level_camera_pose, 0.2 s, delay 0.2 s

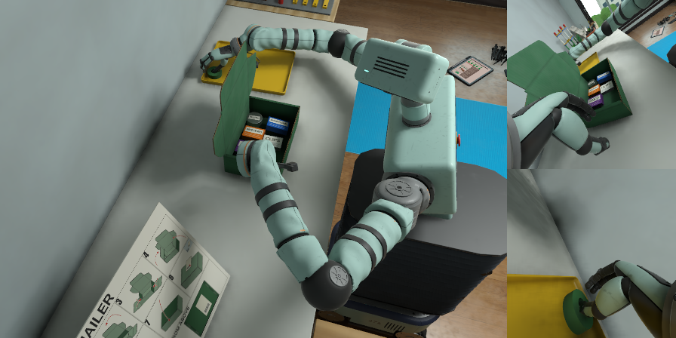R -147 985 1168, -49 87 2, -84 -46 -29, 24, tips 12 22 104, 18 58 105, 4 58 105. L 24 870 647, 9 100 1, 16 0 -99, 40, tips 13 -13 104, 17 -66 105, 3 -66 105. Base. Camera 1812, 1 80 60, 100 -1 0
R463746542451587502416454471024t500500500i500500500m500500500 L506718412509600501516500401040t500500500i500500500m500500500 B500500500

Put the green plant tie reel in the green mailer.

R467747544454589503415457471027t501497500 L506717412509600501516500401040
